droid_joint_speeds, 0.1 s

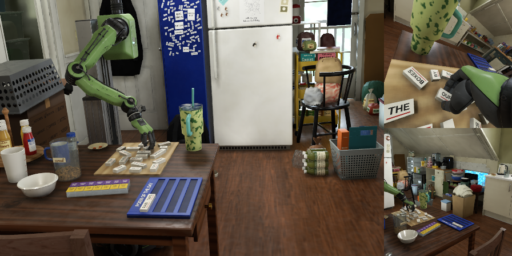R joints -41 52 105 -44 83, 273 -459 32, 0 0 -100, 77 -64 0, 21, tips 15 29 124, 24 65 125, 6 65 125, -10 41 61. Torso joints 777. Base. Camera 779 -2266 653, -15 95 -28, 99 14 -7

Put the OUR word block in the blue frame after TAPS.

[-0.28, 0.44, 0.29, -0.14, 0.50, 0.93, 0.000, 0.000, 0.000, 0.000, 0.000, 0.000, 0.000, 0.000, 0.000, 0.000, 0.005, -0.010, 0.000, 0.000, 0.000, 0.00]
